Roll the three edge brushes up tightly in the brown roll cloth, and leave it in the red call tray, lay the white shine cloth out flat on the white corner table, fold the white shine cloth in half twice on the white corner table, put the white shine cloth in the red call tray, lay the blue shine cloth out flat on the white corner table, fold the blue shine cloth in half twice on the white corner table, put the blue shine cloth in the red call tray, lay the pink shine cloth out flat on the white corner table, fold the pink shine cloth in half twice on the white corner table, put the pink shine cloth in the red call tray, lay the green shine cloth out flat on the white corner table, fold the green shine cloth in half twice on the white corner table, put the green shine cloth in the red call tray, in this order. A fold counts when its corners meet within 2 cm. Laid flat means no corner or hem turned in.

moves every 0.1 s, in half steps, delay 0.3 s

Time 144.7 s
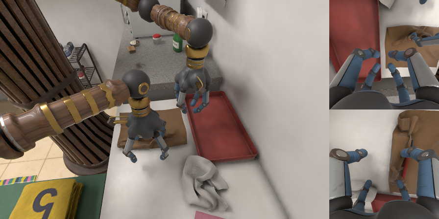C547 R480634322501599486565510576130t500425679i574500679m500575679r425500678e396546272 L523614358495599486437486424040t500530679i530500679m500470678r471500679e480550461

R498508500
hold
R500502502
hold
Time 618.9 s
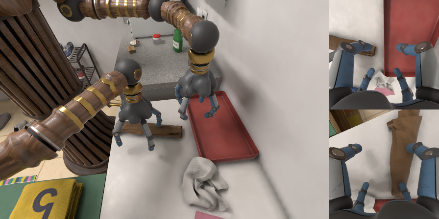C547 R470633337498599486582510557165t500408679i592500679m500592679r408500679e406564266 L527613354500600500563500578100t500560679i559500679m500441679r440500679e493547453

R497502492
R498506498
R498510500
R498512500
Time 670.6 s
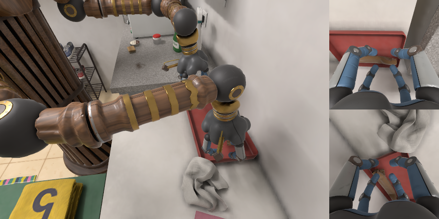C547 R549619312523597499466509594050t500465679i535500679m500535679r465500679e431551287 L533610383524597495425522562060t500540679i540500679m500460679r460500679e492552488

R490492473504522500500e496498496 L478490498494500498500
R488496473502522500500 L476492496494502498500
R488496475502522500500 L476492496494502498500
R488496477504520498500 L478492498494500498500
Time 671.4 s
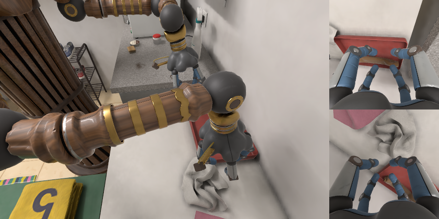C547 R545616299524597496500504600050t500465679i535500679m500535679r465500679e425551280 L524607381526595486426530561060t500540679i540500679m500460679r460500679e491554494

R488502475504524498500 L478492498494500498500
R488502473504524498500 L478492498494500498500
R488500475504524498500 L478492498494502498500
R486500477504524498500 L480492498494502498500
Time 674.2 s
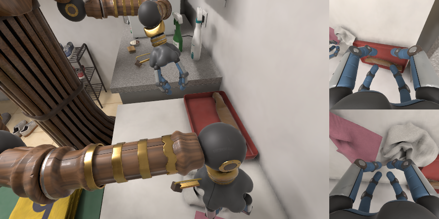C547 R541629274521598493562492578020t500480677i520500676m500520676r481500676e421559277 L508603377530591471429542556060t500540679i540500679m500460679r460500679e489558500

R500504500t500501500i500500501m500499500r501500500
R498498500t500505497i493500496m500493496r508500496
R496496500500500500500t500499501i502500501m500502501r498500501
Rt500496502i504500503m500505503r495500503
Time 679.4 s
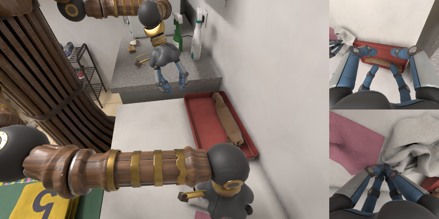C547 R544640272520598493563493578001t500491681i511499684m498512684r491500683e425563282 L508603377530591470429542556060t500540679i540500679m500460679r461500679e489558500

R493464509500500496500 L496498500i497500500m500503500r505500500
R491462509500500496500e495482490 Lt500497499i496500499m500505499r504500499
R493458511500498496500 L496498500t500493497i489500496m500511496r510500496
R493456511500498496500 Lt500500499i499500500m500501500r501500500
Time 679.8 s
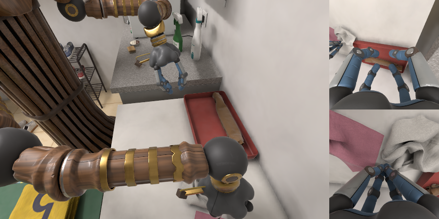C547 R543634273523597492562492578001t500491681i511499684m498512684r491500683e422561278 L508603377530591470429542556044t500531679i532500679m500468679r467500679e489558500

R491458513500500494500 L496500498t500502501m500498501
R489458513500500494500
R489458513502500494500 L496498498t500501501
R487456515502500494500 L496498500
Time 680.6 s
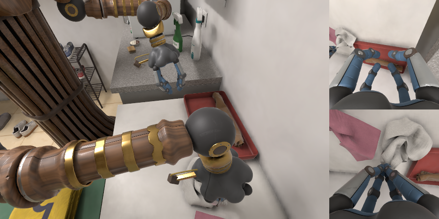C547 R540616278531595492561487578001t500491681i511499684m498512684r491500683e413554269 L507603376530591470429542556039t500530679i529500679m500471679r470500679e489558500

R474448524501500490500 L492500497498506496500
R472448526503498490500e472486480 L490498495498508494500
R470450526503498490500 L487498493498510494500
R468452527501500488500 L485498491498510494500
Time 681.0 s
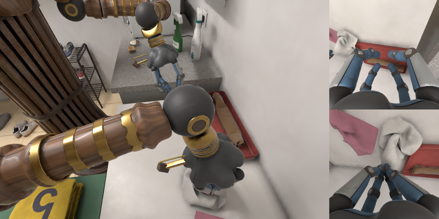C547 R535605283538592491560482578001t500491681i511499684m498512684r491500683e406551264 L506603375531590468432544559039t500530679i529500679m500471679r470500679e489559500

R470454526501500490500 L485498491495510492500
R470456524501498490500 L485498491495512492500
R470460524503498490500 L487500493495514492500
R470464526503498492500 L485500491495514490500
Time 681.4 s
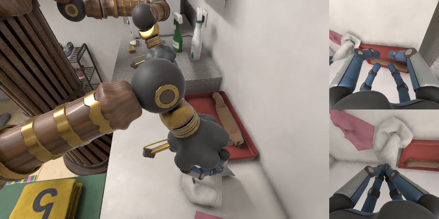C547 R529595289547588492557476578001t500491681i511499684m498512684r491500683e398549259 L504603373532588464438548562039t500530679i529500679m500471679r470500679e489560500

R468466525504498494500 L485500491495514490500e496504506
R466468525503498492500 L485500491495514492500
R464468525503500492500e475496488 L485498493495512492500
R460470527503500492500 L483498491495514490500
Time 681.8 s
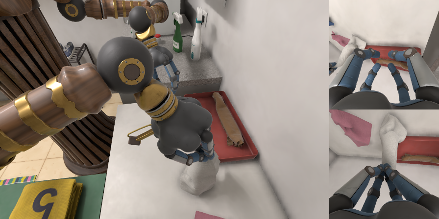C547 R523586294553585494555471579001t500491681i511499684m498512684r491500683e392548256 L501603370534584458449554567039t500530679i529500679m500471679r470500679e488561502

R458470527503498492500 L487498491495514490500
R458470527504498494500 L487498491495512492500
R458472527504498494500 L485500493497512492500
R458474527504498494500 L487500493497512492500
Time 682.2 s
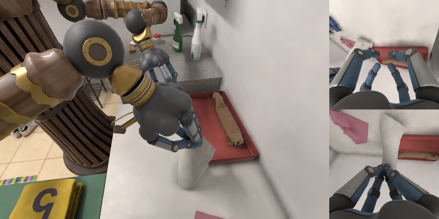C547 R515579299559581496552466578001t500491681i511499684m498512684r491500683e384548252 L498603368535580452460559570039t500530679i529500679m500471679r470500679e488563504

R460476525504498494500e475500492 L489500493496510494500e496502506
R462478523502498494500 L490500495496510494500e495504508
R466480521502498494500 L490498497498510494500
R471484518504500496500 L492500497498508496500
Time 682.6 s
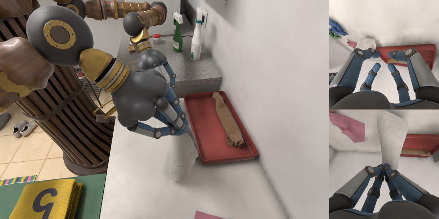C547 R506573305563578499549461578001t500491681i511499684m498512684r491500683e378549250 L495603366535577447469563571039t500530679i529500679m500471679r470500679e487564505

R477488514502500498500 L494500498498504496500
R485490511502498498500 L496500500498504496500
R491494509 L496498500
R496498504500500500500
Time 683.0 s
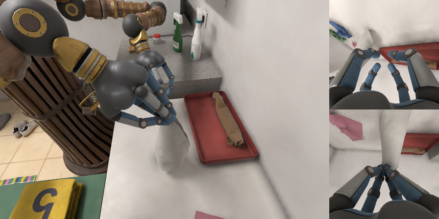C547 R499570309566575500547458577001t500491681i511499684m498512684r491500683e373549249 L494603364534575443476565572039t500530679i529500679m500471679r470500679e486565506

R498498500
hold
hold
hold
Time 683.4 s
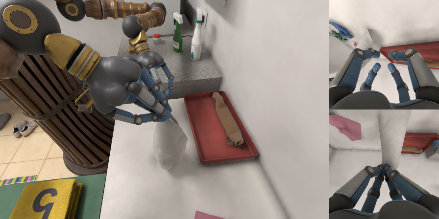C547 R498569310567574501547457577001t500491681i511499684m498512684r491500683e373549248 L493603364535574442478566572039t500530679i529500679m500471679r470500679e486566506

hold
hold
hold
hold
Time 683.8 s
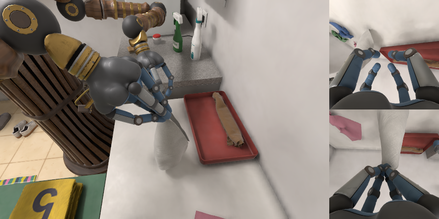C547 R498569310567575501547457577001t500491681i511499684m498512684r491500683e373549248 L493603364535574442478566572039t500530679i529500679m500471679r470500679e486566506

hold
hold
hold
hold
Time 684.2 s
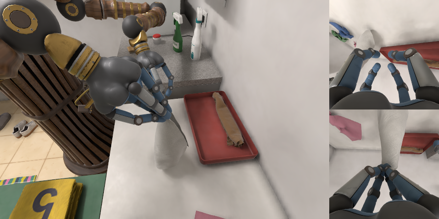C547 R498569310567575501547457577001t500491681i511499684m498512684r491500683e373549248 L493603364535574442478566572039t500530679i529500679m500471679r470500679e486566506

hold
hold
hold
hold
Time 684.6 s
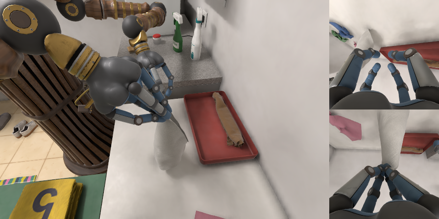C547 R498569310567575501547457577001t500491681i511499684m498512684r491500683e373549248 L493603364535574442478566572039t500530679i529500679m500471679r470500679e486566506

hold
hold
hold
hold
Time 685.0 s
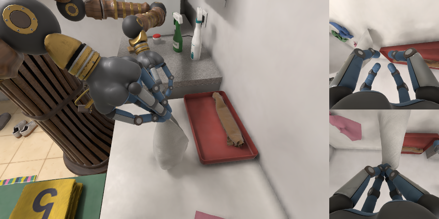C547 R498569310567575501547457577001t500491681i511499684m498512684r491500683e373549248 L493603364535574442478566572039t500530679i529500679m500471679r470500679e486566506

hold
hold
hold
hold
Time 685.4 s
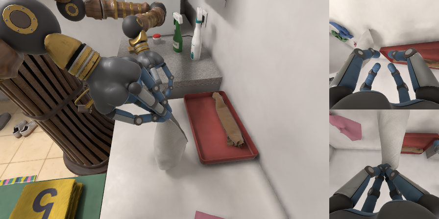C547 R498569310567575501547457577001t500491681i511499684m498512684r491500683e373549248 L493603364535574442478566572039t500530679i529500679m500471679r470500679e486566506

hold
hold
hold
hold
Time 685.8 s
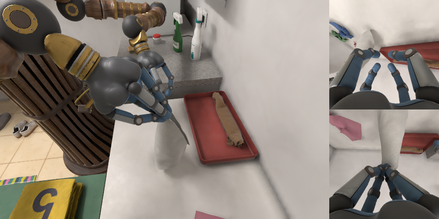C547 R498569310567575501547457577001t500491681i511499684m498512684r491500683e373549248 L493603364535574442478566572039t500530679i529500679m500471679r470500679e486566506

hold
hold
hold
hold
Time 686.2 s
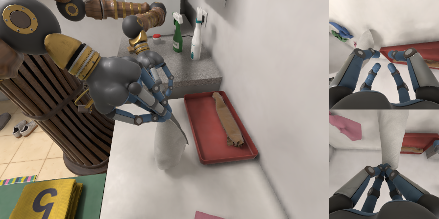C547 R498569310567575501547457577001t500491681i511499684m498512684r491500683e373549248 L493603364535574442478566572039t500530679i529500679m500471679r470500679e486566506

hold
R496498506500498500500 L500498500502504502500t500498500i499500500m500502500r502500500
R493496509500494498500 L502496500502508504500t500497498i496500498m500504498r504500498
R491496509500492498500 L504494500502510504500t500499500i499500500m500501500r502500500
R491498509498490500500 L504494500504512504500t500497499i496500499m500504499r504500499
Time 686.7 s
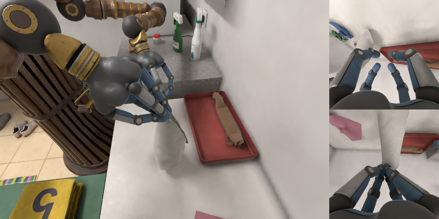C547 R498569310567575501547457577001t500491681i511499684m498512684r491500683e373549248 L493603364534574442478566572039t500530679i529500679m500471679r470500679e486565506

R489498511498488500500 L504494498504514506500t500495498i493500497m500508497r507500497
R487496513500486500500 L504494496504516506500t500501501i501500501m500499501r499500501
R487496513500484500500 L506492496506518506500
R485496515500484498500 L506492496507518507500
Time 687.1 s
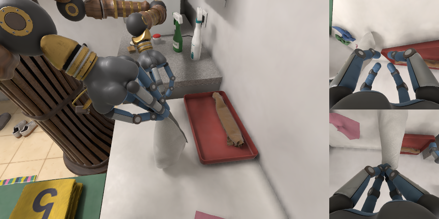C547 R496569311567574505541458581001t500491681i511499684m498512684r491500683e371551248 L494602363527577442482563576033t500526678i526500678m500474678r474500678e487562506

R485496515498484498500 L508492495507520507500
R483496515498482500500 L508492495507520507500e507480485
R483496515500482500500 L508492495507520509500
R483498515500482500500 L507492493509522509500
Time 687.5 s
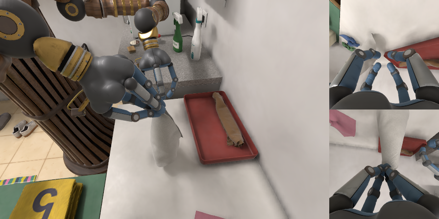C547 R493568314566574512531458585001t500491681i511499684m498512684r491500683e368553247 L495601362515581443490559580036t500528679i527500679m500473679r473500679e488558505

R483498517498480500500e494506498 L507492493509524507500
R485496517498480498500e494504498 L507492493507524507500
R485496517500480498500 L507492493507522509500
R483496515500480500500 L507490493509522509500
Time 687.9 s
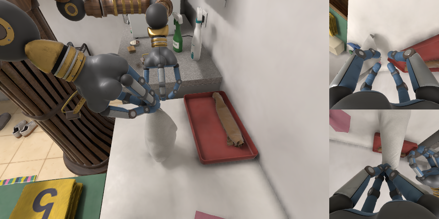C547 R490568318564574521519459589001t500491681i511499684m498512684r491500683e366554247 L497600360500585447500553585036t500528679i528500679m500472679r472500679e490555500

R483496515498482500500 L506492494509522507500
R483496517498482500500 L506492494507522507500
R483496517500482500500 L506492494507520507500e508488455
R485496515500482500500 L506492494507520507500
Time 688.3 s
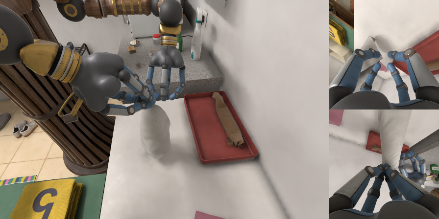C547 R487568321561574529505460591001t500491681i511499684m498512684r491500683e364556247 L498598358486587453512549587036t500528679i528500679m500472679r472500679e492554492

R487496515500484500500 L506494496506518506500
R487496515500484500500 L506494496506518506500
R487498515498486498500 L506494496506516506500
R489498513498488498500 L506494498506514506500
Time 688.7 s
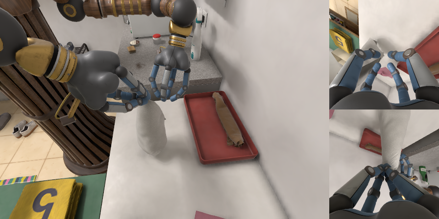C547 R483567324556574537493460591001t500491681i511499684m498512684r491500683e364558247 L499597357473588461523545586036t500528679i528500679m500472679r472500679e493552483

R491496511500490500500 L504494498504512504500
R491496511500490500500e506498502 L502496498504510504500
R493498509498492500500 L500496500502508502500
R494498506500494500500 L500496500502506502500
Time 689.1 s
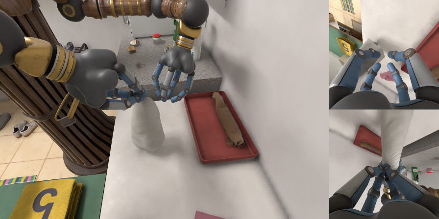C547 R481567327553574541483461591001t500491681i511499684m498512684r491500683e364560247 L501596356465588468531543585036t500528679i528500679m500472679r472500679e494551476

hold
hold
hold
hold
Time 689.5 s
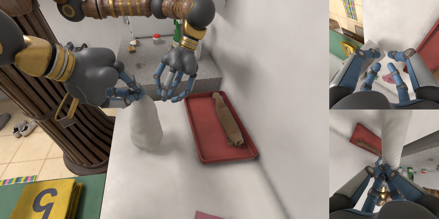C547 R480567328551574544478461590001t500491681i511499684m498512684r491500683e364560247 L501595355462588472535542584036t500528679i528500679m500472679r472500679e494551472

hold
hold
R498500504 L500500504
hold
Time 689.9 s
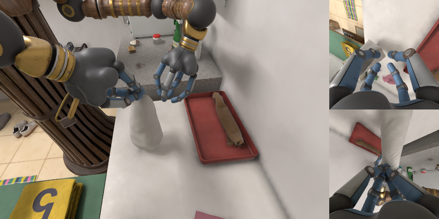C547 R480567328551574544478461590001t500491681i511499684m498512684r491500683e364560247 L501595355462588472535541584036t500528679i528500679m500472679r472500679e494551472

R498498504
L498498504
hold
hold
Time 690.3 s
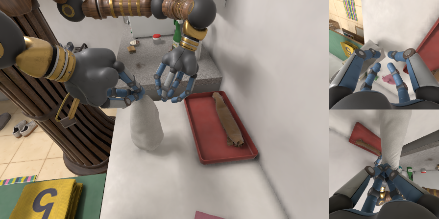C547 R480567328551574544478461590001t500491681i511499684m498512684r491500683e364560247 L501596355462588472535541584036t500528679i528500679m500472679r472500679e494551472

hold
hold
hold
hold
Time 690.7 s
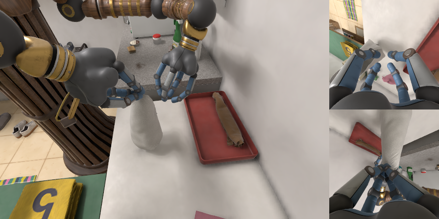C547 R480567328551574544478461590001t500491681i511499684m498512684r491500683e364560247 L501595355462588472535541584036t500528679i528500679m500472679r472500679e494551472

hold
hold
hold
hold
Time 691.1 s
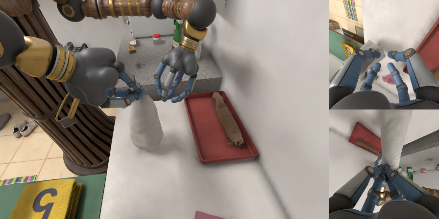C547 R480567328551574544478461590001t500491681i511499684m498512684r491500683e364560247 L501595355462588472535541584036t500528679i528500679m500472679r472500679e494551472

hold
hold
hold
hold
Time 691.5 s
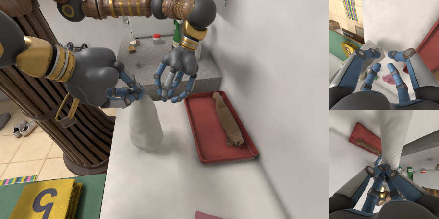C547 R480567328551574544478461590001t500491681i511499684m498512684r491500683e364560247 L501595355462588472535541584036t500528679i528500679m500472679r472500679e494551472

hold
hold
hold
hold
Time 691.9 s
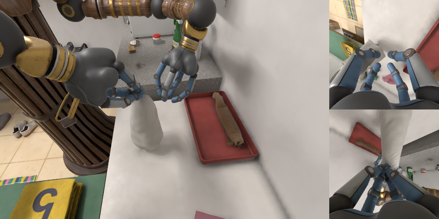C547 R480567328551574544478461590001t500491681i511499684m498512684r491500683e364560247 L501595355462588472535541584036t500528679i528500679m500472679r472500679e494551472

L498504502496504502500t500499500i499500500m500501500r501500500
L500510500494508504500t500495498i494500497m500507497r507500497
L502514500493508509500t500497500i498500500m500503500r503500500
L502516500489510511500t500497498i495500498m500505498r505500498
L502522500487512511500t500493497i490500496m500510496r510500496e497532488
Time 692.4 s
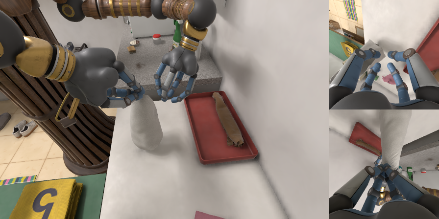C547 R480567328551574544478461590001t500491681i511499684m498512684r491500683e364560247 L501596355460587472536543583035t500527679i527500679m500473679r473500679e494553472

L500524498487512511500t500499500i501500500m500501500r501500500
L500524498487512511500t500497500i497500499m500504499r504500499
L502522498489512511500t500504502i506500503m500493503r493500503
L502520498491510509500
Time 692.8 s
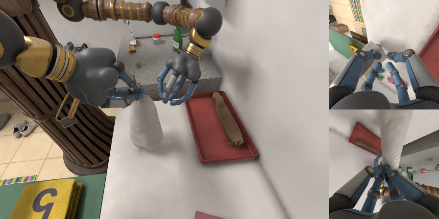C547 R480567328551574544478461590001t500491681i511499684m498512684r491500683e364560247 L502600354451581469539553576020t500521676i519500676m500481676r481500676e493560470

L498518498491508507500
L496516498493506507500r498500501
L496514498494506506500
L492516499494506504500
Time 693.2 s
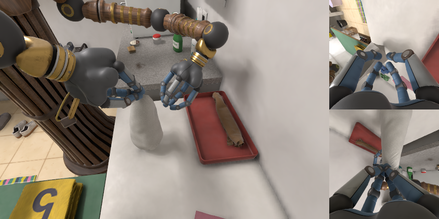C547 R480567328551574544478461590001t500491681i511499684m498512684r491500683e364560247 L502605353442574467541562567028t500524678i524500678m500477678r476500678e492567467

L490514497494504504500
L488512497494504504500
L488512499496504504500
L490508499
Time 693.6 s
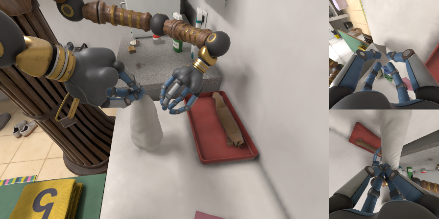C547 R480567328551574544478461590001t500491681i511499684m498512684r491500683e364560247 L501609352437570466541567563030t500524678i525500678m500475679r475500679e491571465

L492504501498502502500e500498494
L496502502e500498494
hold
L498498502
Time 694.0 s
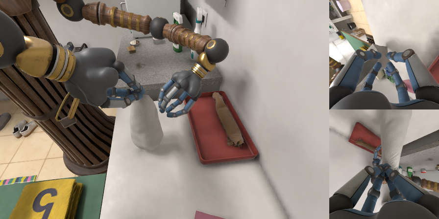C547 R480567328551574544478461590001t500491681i511499684m498512684r491500683e364560247 L498611351435568466540569560030t500524678i525500678m500475679r475500679e490573465

hold
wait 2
L494500502
L490500501
L484500499
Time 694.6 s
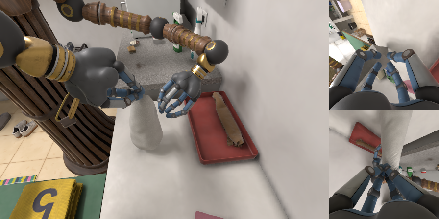C547 R480567328551574544478461590001t500491681i511499684m498512684r491500683e364560247 L498612351434567466540570560030t500524678i525500678m500475679r475500679e490573465

L480500500
L478502500
L478504498498498500500
L478502498
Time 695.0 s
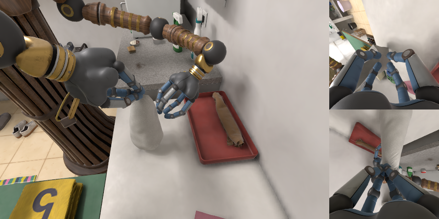C547 R480567328551574544478461590001t500491681i511499684m498512684r491500683e364560247 L495612351434567466540570560030t500524678i525500678m500475679r475500679e490574465

L478500500
L480502500
L482502497
L486500499
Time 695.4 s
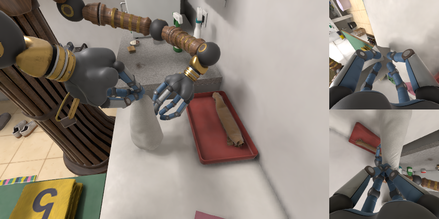C547 R480567328551574544478461590001t500491681i511499684m498512684r491500683e364560247 L491613350435567465540570559030t500524678i525500678m500475679r475500679e490576467

L490500501e502496496
hold
hold
hold
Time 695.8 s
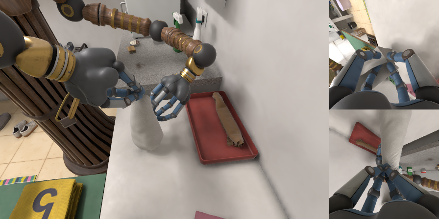C547 R480567328551574544478461590001t500491681i511499684m498512684r491500683e364560247 L488614349434567465540570559030t500524678i525500678m500475679r475500679e489577468

hold
hold
hold
L494498502
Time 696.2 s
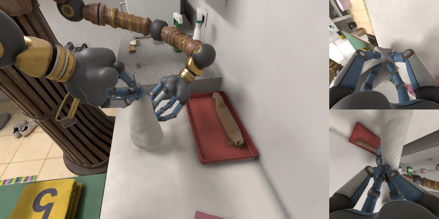C547 R480567328551574544478461590001t500491681i511499684m498512684r491500683e364560247 L488614349434567465540570559030t500524678i525500678m500475679r475500679e489577468

L490496503
L490496503
L490496501
L490496501
L492496503
hold
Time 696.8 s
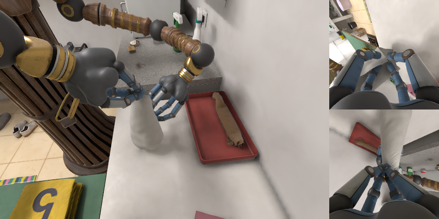C547 R480567328551574544478461590001t500491681i511499684m498512684r491500683e364560247 L486613349434567465540570559030t500524678i525500678m500475679r475500679e489577468

L496498502
Lt500498500i498500500m500502500r503500500
Lt500496500i496500500m500504500r505500500
Lr505500500
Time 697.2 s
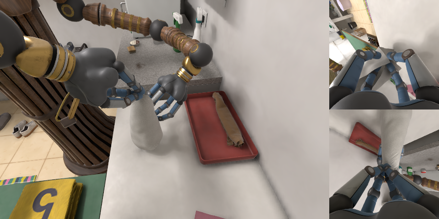C547 R480567328551574544478461590001t500491681i511499684m498512684r491500683e364560247 L485613349434567465540570559030t500524678i525500678m500475679r475500679e489577469

Lt500496500i496500500m500505500r505500500
Lt500496500i496500500m500505500r505500500
Lt500496500i496500500m500505500r505500500
Lt500496500i496500500m500505500r506500500
